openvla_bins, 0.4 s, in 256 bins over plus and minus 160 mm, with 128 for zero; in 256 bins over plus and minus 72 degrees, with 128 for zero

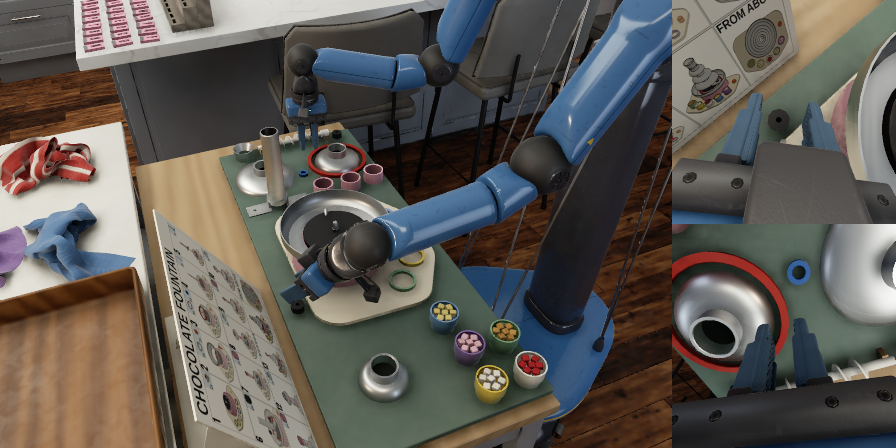R -71 -209 1423, 3 76 64, -98 14 -13, 21. L -74 117 1030, -56 37 74, 49 -58 65, 41. Base. Camera 835, -3 -76 -64

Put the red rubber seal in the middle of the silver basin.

125 139 137 128 128 128 56 128 128 128 128 128 128 111 128 128 128
